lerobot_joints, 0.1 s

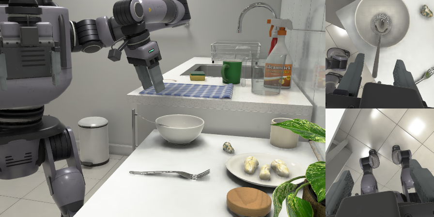R joints 118 8 -100 87 -62 86 -104, 404 2 232, 0 0 -100, 0 -100 0, 94. L joints 120 59 -110 123 97 -107 156, 350 329 188, -4 36 -93, 99 11 0, 50. Torso joints 335. Camera 1138 -107 349, -83 50 -24, 51 86 1
{"right_j1.pos": 117.9, "right_j2.pos": 7.9, "right_j3.pos": -100.2, "right_j4.pos": 86.9, "right_j5.pos": -62.0, "right_j6.pos": 86.1, "right_j7.pos": -104.5, "right_grip.pos": 100, "left_j1.pos": 119.6, "left_j2.pos": 58.7, "left_j3.pos": -109.9, "left_j4.pos": 122.8, "left_j5.pos": 97.1, "left_j6.pos": -106.5, "left_j7.pos": 156.1, "left_grip.pos": 53, "t1.pos": 334.7}

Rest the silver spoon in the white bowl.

{"right_j1.pos": 118.0, "right_j2.pos": 7.9, "right_j3.pos": -100.1, "right_j4.pos": 86.8, "right_j5.pos": -62.0, "right_j6.pos": 86.2, "right_j7.pos": -104.5, "right_grip.pos": 100, "left_j1.pos": 120.7, "left_j2.pos": 58.5, "left_j3.pos": -110.6, "left_j4.pos": 122.5, "left_j5.pos": 97.8, "left_j6.pos": -106.5, "left_j7.pos": 155.8, "left_grip.pos": 53, "t1.pos": 334.0}
